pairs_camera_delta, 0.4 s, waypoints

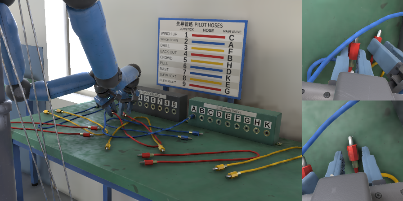R -130 55 1653, -20 84 51, 84 -12 53, 34. L -184 55 1588, 20 71 68, 71 -58 40, 17. Base. Camera 495, 2 -97 -25

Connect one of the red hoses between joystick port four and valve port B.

R: position x=-1 y=+11 z=+3 rotation rx=+0.1 ry=+0.0 rz=+0.0 | L: position x=+0 y=+0 z=+0 grip=-17 | base forward=+0 left=+0 turn_left=+0.0
